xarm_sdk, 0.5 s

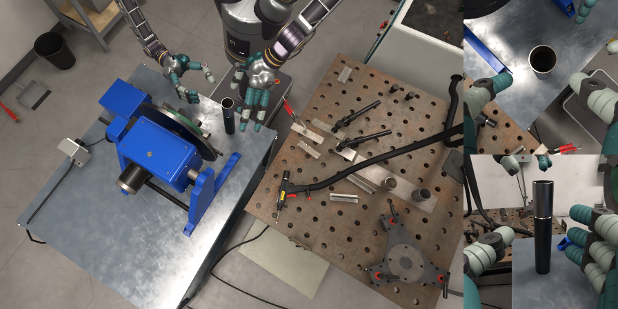R 569 51 1170, 17 99 -1, 99 -17 0, 84, tips 0 -57 232, 37 55 235, 0 55 235, -37 55 235. L 573 257 1273, 39 -37 -84, -71 -71 -1, 89, tips 0 60 231, 37 -164 206, 0 -57 234, -37 -164 207. Camera 1091 591 2332, -25 -20 -95, -53 85 -4
right.set_servo_cartesian([569.1, 51.4, 1169.6, -173.9, -89.7, 74.0])
right.set_gripper_position(354)
right.move_thumb(0.0, -57.3, 232.0)
right.move_index(36.8, 55.1, 234.9)
right.move_middle(0.0, 55.1, 234.8)
right.move_ring(-36.8, 55.1, 234.9)
left.set_servo_cartesian([572.9, 256.6, 1272.5, -179.0, -32.8, -45.4])
left.set_gripper_position(376)
left.move_thumb(0.0, 60.3, 231.4)
left.move_index(36.8, -164.4, 206.4)
left.move_middle(0.0, -57.3, 234.0)
left.move_ring(-36.8, -163.8, 206.7)

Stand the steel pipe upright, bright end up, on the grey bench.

right.set_servo_cartesian([569.3, 51.9, 1169.5, -173.6, -89.5, 73.6])
right.set_gripper_position(356)
right.move_thumb(0.0, -57.5, 232.1)
right.move_index(36.9, 55.5, 235.0)
right.move_middle(0.0, 55.6, 234.8)
right.move_ring(-36.9, 55.5, 235.0)
left.set_servo_cartesian([550.0, 294.2, 1322.9, -179.9, -32.8, -45.4])
left.set_gripper_position(380)
left.move_thumb(0.0, 60.7, 231.5)
left.move_index(36.9, -165.1, 206.2)
left.move_middle(0.0, -57.7, 234.1)
left.move_ring(-36.9, -163.4, 207.1)
